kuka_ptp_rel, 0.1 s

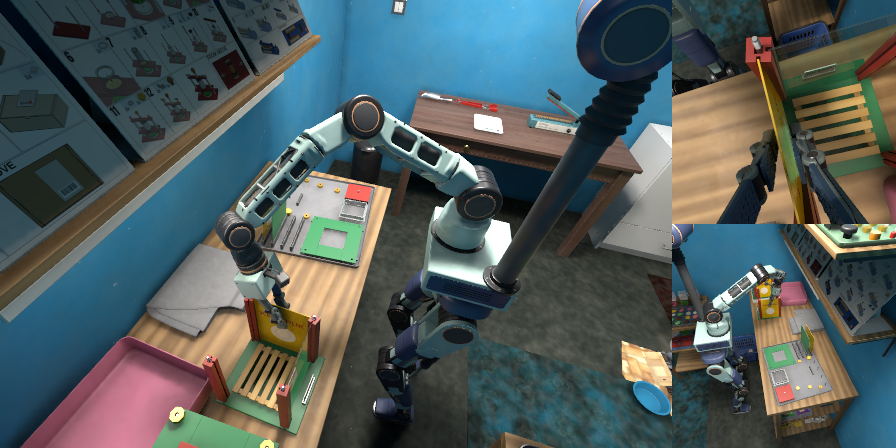R joints -10 58 41 79 -21 69 53, 418 345 165, -35 3 -94, 4 100 1, 18. Torso joints 422. Base. Camera 209 768 928, 16 -71 -68, -96 -28 7

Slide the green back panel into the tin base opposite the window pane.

PTP_REL {A1 0.13, A2 -0.71, A3 0.19, A4 0.07, A5 0.35, A6 0.55, A7 -0.01}
